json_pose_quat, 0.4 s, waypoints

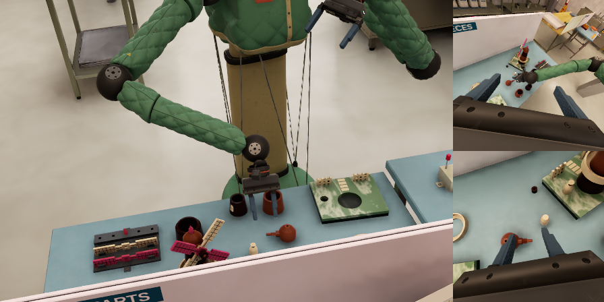R 834 -291 114, 59 -9 -80, -14 -99 0, 53. L 682 -37 596, 35 -74 -57, -85 -50 13, 110. Base. Camera 1935 -627 1269, -77 16 -61, 27 96 -8
{"right": {"position": [0.834, -0.291, 0.114], "rotation": [0.024, 0.947, -0.067, 0.312], "gripper": 0.053}, "left": {"position": [0.682, -0.037, 0.596], "rotation": [0.278, 0.785, -0.413, 0.368], "gripper": 0.110}, "base": [0.000, 0.000, 0.000]}

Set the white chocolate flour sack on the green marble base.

{"right": {"position": [0.861, -0.347, 0.095], "rotation": [0.024, 0.947, -0.068, 0.312]}, "left": {"position": [0.682, -0.037, 0.597]}}
